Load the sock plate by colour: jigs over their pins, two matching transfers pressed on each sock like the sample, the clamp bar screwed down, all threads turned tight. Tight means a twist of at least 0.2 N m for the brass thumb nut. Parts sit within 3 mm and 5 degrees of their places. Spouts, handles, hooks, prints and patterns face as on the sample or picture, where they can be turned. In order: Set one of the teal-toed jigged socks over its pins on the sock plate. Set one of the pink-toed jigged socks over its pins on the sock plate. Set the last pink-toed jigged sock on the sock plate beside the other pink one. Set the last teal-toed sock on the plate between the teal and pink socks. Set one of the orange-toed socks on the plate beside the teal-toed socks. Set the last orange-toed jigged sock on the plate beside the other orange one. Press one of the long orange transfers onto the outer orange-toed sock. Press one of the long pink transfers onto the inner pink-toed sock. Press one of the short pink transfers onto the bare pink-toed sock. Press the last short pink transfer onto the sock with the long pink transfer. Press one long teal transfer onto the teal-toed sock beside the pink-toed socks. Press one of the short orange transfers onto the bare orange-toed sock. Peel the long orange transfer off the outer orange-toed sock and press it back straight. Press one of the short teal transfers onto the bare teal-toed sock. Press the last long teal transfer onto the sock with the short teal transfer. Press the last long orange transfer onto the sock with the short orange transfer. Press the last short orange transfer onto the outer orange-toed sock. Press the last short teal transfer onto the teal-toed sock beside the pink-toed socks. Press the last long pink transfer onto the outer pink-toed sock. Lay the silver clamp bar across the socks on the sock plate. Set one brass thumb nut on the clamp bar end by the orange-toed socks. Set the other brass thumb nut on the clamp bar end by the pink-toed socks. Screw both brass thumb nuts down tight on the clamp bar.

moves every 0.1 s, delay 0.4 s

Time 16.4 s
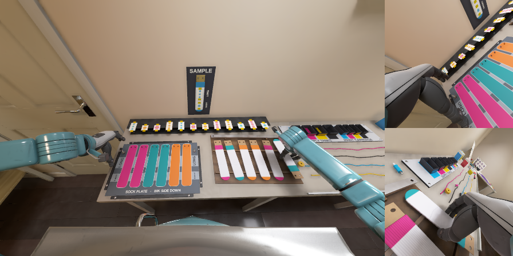C550 R619645326500600500600500508040t515519624i521574625m504574625e614587253 L422616317500600500500500400096t515512623i521394624m504394625e367541251 E500550

R442499498500467501500
R442500499500467501500
R442500499500467501500
R442500499500467500500
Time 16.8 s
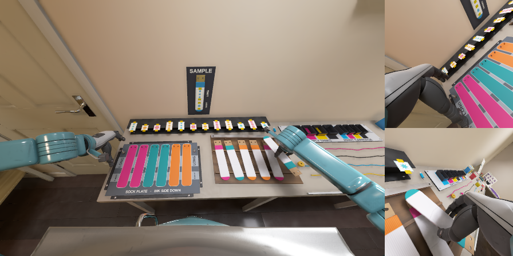C550 R605639326501600500594499535040t515519624i521574625m504574625e616585252 L422616317500600500500500400096t515512623i521394624m504394625e367541252 E500550

R443500498500468500500
R442500498499468501500e491504512
R442500499499467501500e490503515
R442500499500467500500e488505515
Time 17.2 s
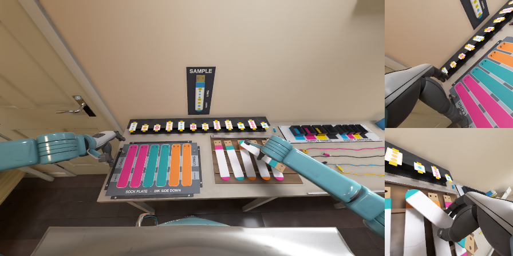C550 R581639325500600500566500575040t515519624i521574625m504574625e614587252 L422616317500600500500500400096t515512623i521394624m504394625e367541252 E500550

R443500498500467501500e485505516
R443500498500467501500e484504519
R443500499500467501500e481503522
R442500499500468501500e478502524
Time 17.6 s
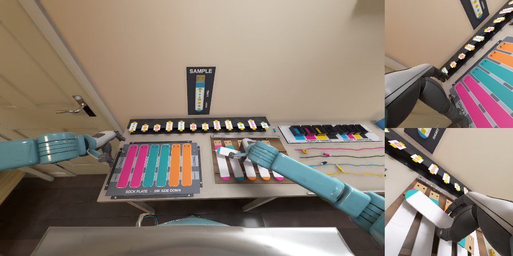C550 R556638324500600500524500597040t515519624i521574625m504574625e610589257 L422616317500600500500500400096t515512623i521394624m504394625e367541252 E500550

R442500498500468500500
R442500498500467500500
R443500499500467501500
R443500499499467501500
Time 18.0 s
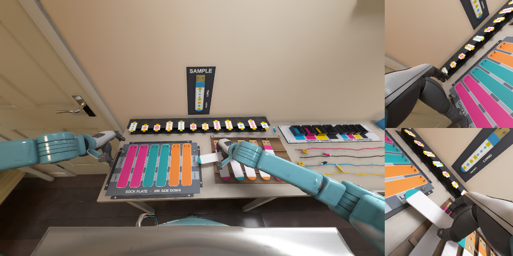C550 R532638323500600500476500597040t515519624i521574625m504574625e602591265 L422616317500600500500500400096t515512623i521394624m504394625e367541252 E500550

R442500498499467500500
R442499498500467500500
R443500499500468501500
R446501499500469501500
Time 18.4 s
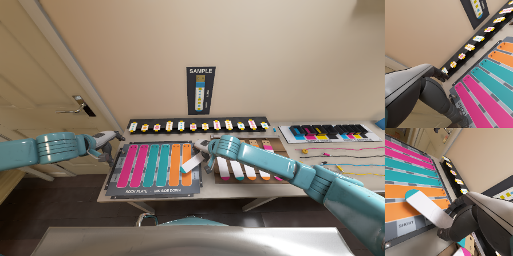C550 R504639323500600500430500571040t515519624i521574625m504574625e587590279 L422616317500600500500500400096t515512623i521394624m504394625e367541252 E500550

R454505499500474501500
R464510499500479501500
R474515498500484500500
R481516499501489500500e472495501
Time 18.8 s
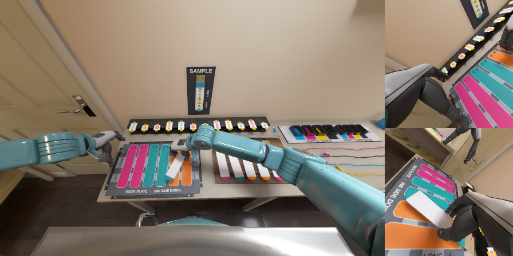C550 R480639322500600500405500531040t515519624i521574625m504574625e567585291 L422616317500600500500500400096t515512623i521394624m504394625e367541252 E500550

R488513500501493500500e482494502
R494508501500496500500e489495502
R498504500e495498500
hold
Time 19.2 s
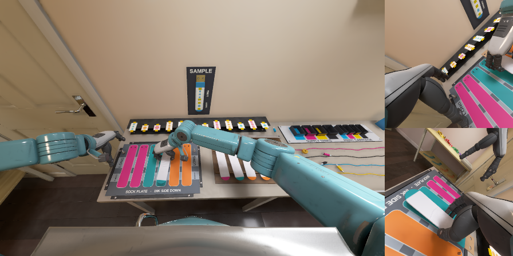C550 R465643321500600499400500502040t515519624i521574625m504574625e551582292 L422616317500600500500500400096t515512623i521394624m504394625e367541252 E500550

hold
hold
R499501501501501500500
R499502502
